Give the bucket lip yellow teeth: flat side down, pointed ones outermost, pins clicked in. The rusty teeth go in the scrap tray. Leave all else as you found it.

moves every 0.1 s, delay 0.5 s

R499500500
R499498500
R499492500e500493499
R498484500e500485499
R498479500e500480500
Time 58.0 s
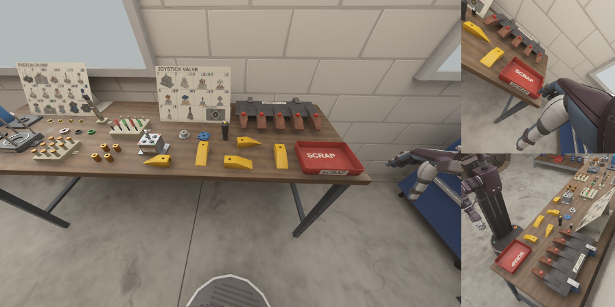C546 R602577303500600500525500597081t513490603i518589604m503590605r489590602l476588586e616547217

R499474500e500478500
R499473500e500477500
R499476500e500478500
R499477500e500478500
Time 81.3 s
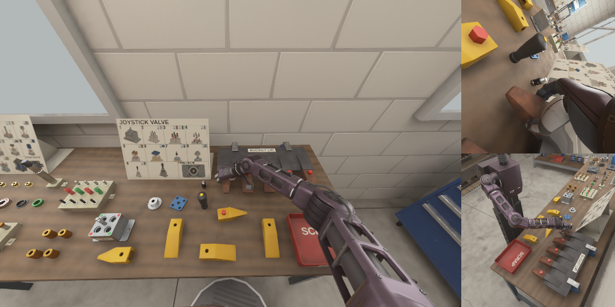C546 R495649351499594534400500499038t512516604i521566605m505566605r492534550l482533545e559592288

R499493489492500500500
R499491490489500500500
R499490487491500500500r499501499
R499487482494500500500
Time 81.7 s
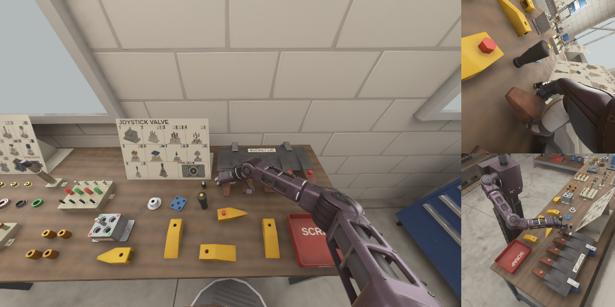C546 R495649345500594534400500499038t512516604i521565605m505566605r492534548l482534544e563592286

R500473474497500500500
R502462468
R512461465
R524469466501500500500e538483485
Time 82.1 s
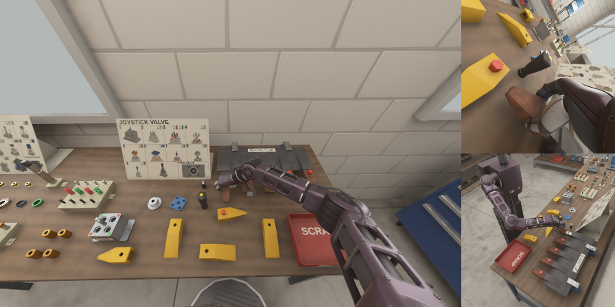C546 R495647339500597524400500499038t513516604i521565605m506566605r492535548l482535543e565591287

R538480472502500500500e543487476
R549491478503500500500e544491468
R554498481503500500500e543492462
R553500483503500500500e539491460
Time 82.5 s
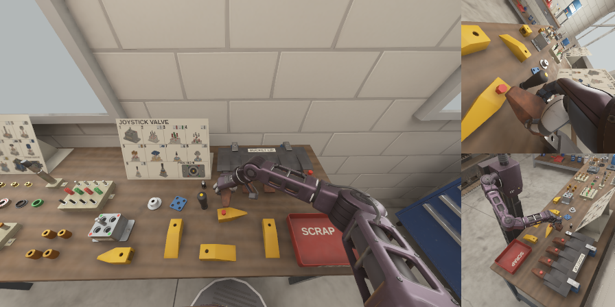C546 R496638329500598518400500499038t513516604i521565605m506566605r491535547l482535543e572587285

R553500483503500500500e535489458
R553500483504500500500e531488456
R553500483504500499500e527487455
R553500483503500499500e522487456
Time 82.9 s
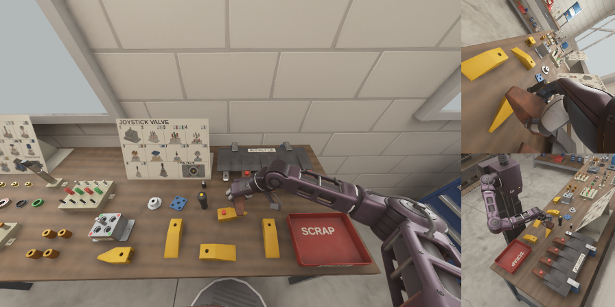C546 R511629317500598522400500499038t513516604i521565605m506566605r491535547l482535543e590582275

R553500483503500500500e518486457
R551502484503500500500e514487459
R547510485503500499500e509491466
R540519487503500499500e505495475
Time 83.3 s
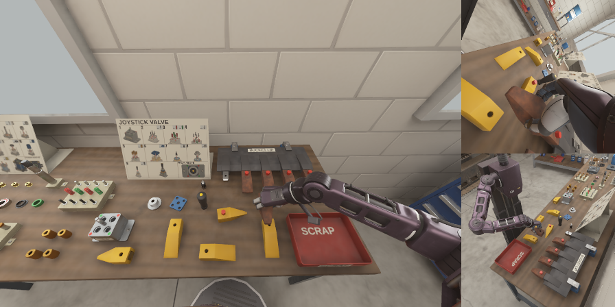C546 R534630310499596527400499499038t513516604i521565605m506566605r491535547l482535543e605577257

R525524491
R511524496
R502514498
R499503499
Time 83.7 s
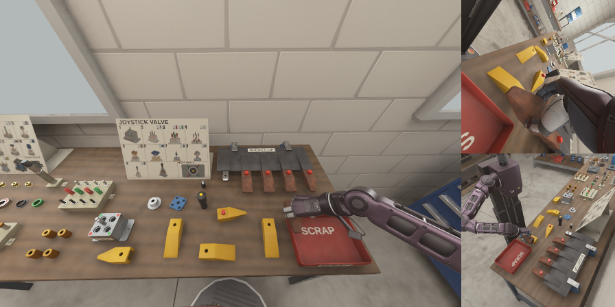C546 R558631304499595532400499499038t513515604i521565605m506566605r491535547l482535543e613572238

hold
R498497499
hold
hold
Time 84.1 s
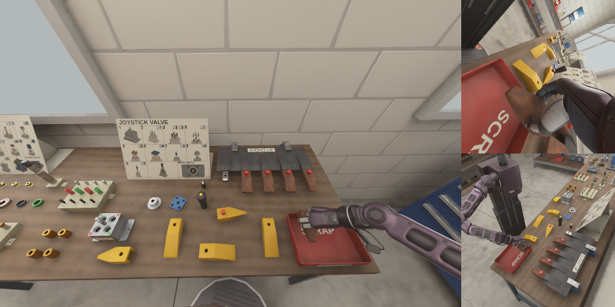C546 R570643300500594534400500499038t514515604i521565605m506566605r491535547l482535543e614573232

R498497500
hold
R498496500
hold
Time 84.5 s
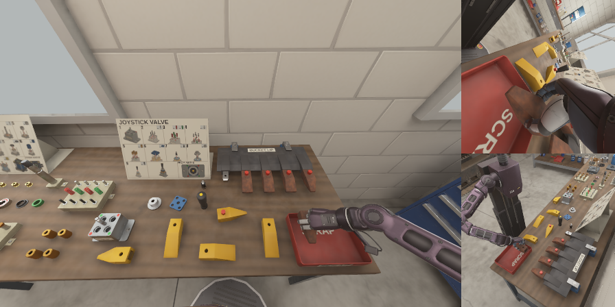C546 R570643300500594534400500499038t514515604i521565605m506566605r491535547l482535543e614573232

R498497499
hold
R499501499499499500500
R499507500496497500500
R499514500495497500500
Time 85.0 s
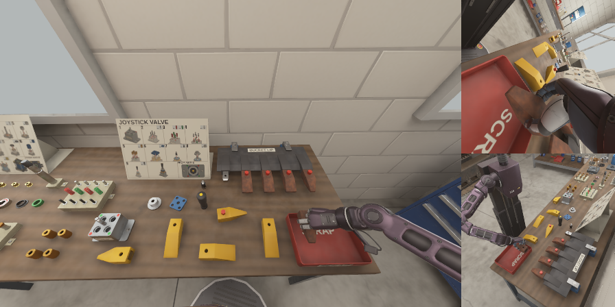C546 R570643301500594534400500499038t514515604i521565605m506566605r491535547l482535543e614573232

R499520500
R499520499
R498515498
R499509499t501523494i498487498m500489497
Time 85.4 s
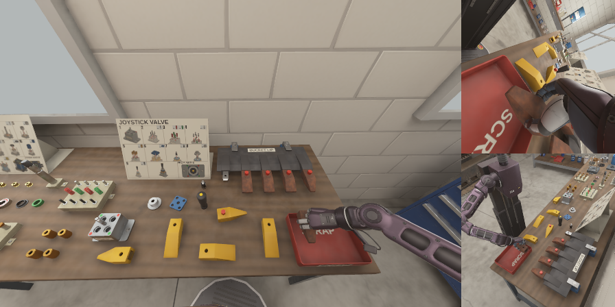C546 R570644301499595533400500498038t514515604i521565605m506566605r491535547l482535543e614574233

R499504499t499500500i500499500m500499500
R499500499t500498500i500502500m500502500
Rt500497500i500504500m500504500
Rt500488499i500510500m500510500r500500501l500500501
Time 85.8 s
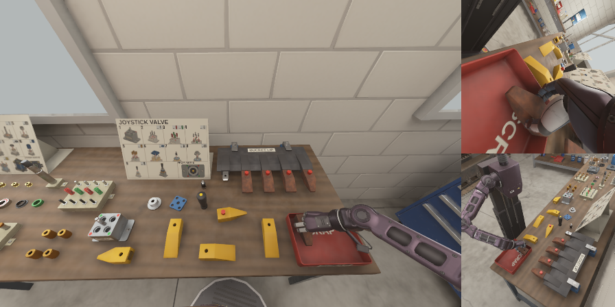C546 R570653300498596529400500496038t514515604i521565605m506566605r491535547l482535543e612578236

Rr500499505l501498502
Rt499495500i499502500m499503500r500499504l500498504
Rt499501500m499499500l500499502
Ri499497500r500500502l500500502
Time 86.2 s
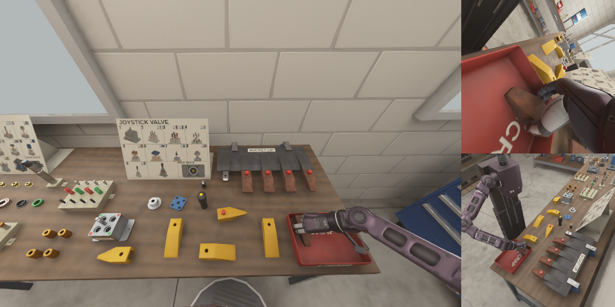C546 R570655301499596529400500496043t513512605i521567605m506568605r491535547l482535543e611580237

R498500500t500502500m500499500
Rr500500502
Rr500500502l500500501
R499500499t500501500l500500501
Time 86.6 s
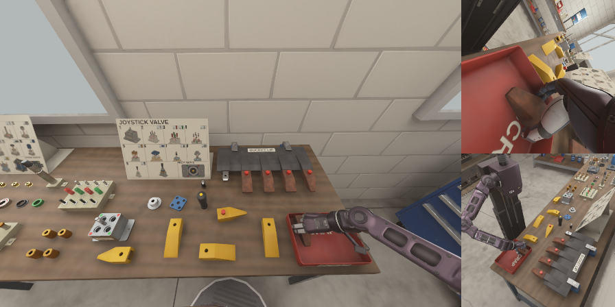C546 R570655301499596529400500496058t513504604i520574605m505574605r491534551l482533546e611580237

Rr500500502l500500501
R499498500t500499500i500501500m500502500l501500501
R499486500t500499500l501500501
R499472500l501500501
R499458500l500500501
R497449501
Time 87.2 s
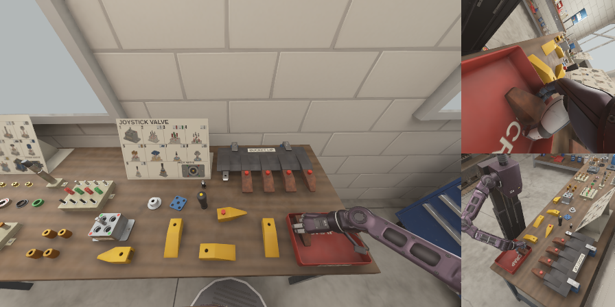C546 R570655300499596529400500496055t513506604i520573605m505572605r491534554l481533548e611580237

R492447504499503500500e506477496
R484453508497506500500
R473467514496511500500
R464481519495514500500
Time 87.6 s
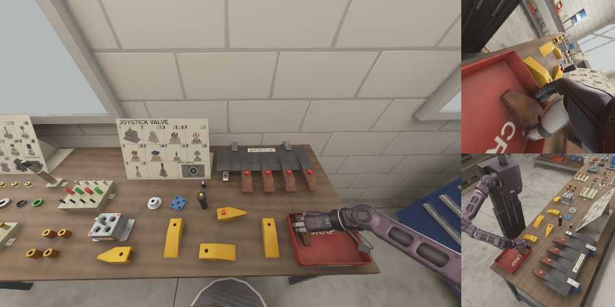C546 R570649300499596529400500496056t513505604i520573605m505574605r491534555l482533549e612577236

R460493522494516501500
R458500522494517502500m500499500
R458502522494518502500
R461502520494517502500
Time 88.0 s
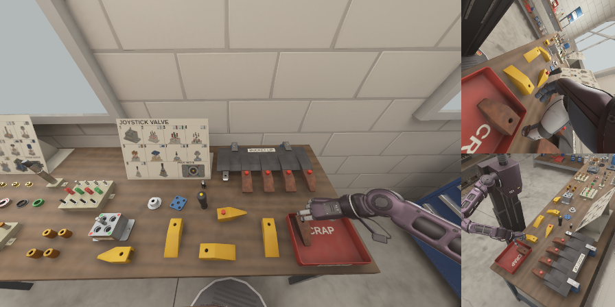C546 R565626303501596527400500503056t513505604i520573605m505574605r491534555l482533550e615568237

R469501516496513502500
R478501511497509502500e489503519
R488501505499505501500
hold
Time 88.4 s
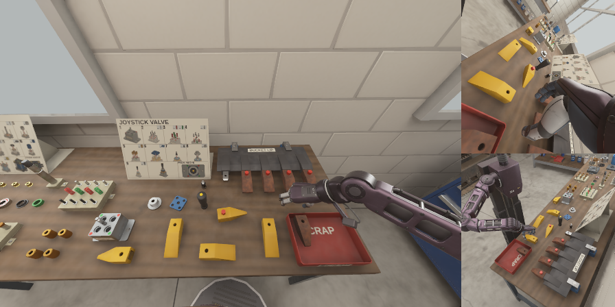C546 R551624311505598519403500523056t513505604i520574605m505574605r491534555l482533550e611571247

hold
R499499499500500500500
hold
B498502498
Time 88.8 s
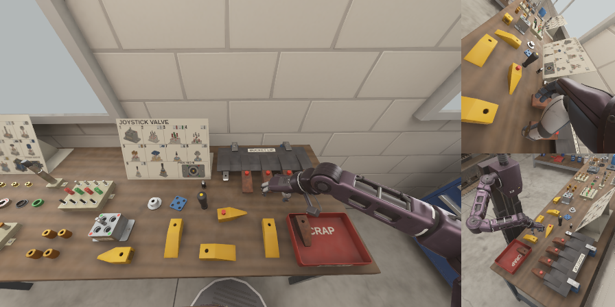C546 R538625318505599511409500542056t513505604i520574605m505573605r491534555l482533550e605574260

B495507495
B491512491
B487517488
B484521485
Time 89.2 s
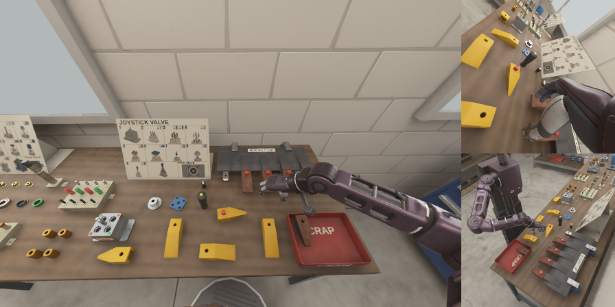C546 R537625318505599511410500543056t513505604i520574605m505573605r491534555l482533550e605574261

B481526481
B477530477
B474535474
B472539472
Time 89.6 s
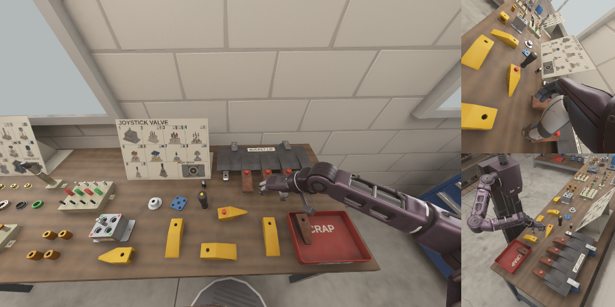C546 R536625318505599511410500543056t513505604i520574605m505573605r491534555l482533550e604574260

B470542470
B467545467
R499500500 B465548464
B463552462
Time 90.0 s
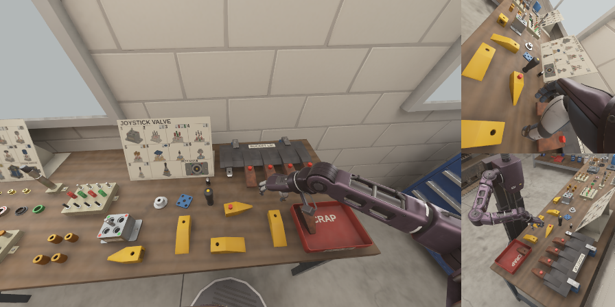C546 R536625318505599511410500543056t513505604i520574605m505573605r491534555l482533550e604574260

B461554461
B460556459
B459557459
B459559458
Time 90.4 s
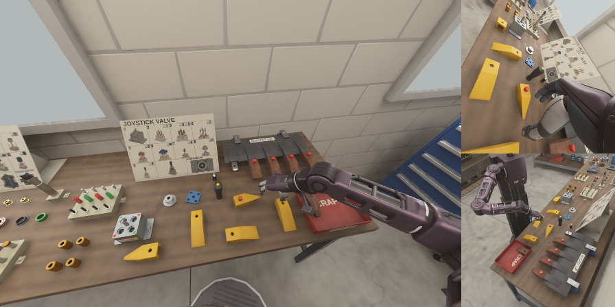C546 R537625318505599511410500543056t513505604i520574605m505573605r491534555l482533550e604574261

B458560457
B458560456
B457560456
B458559457
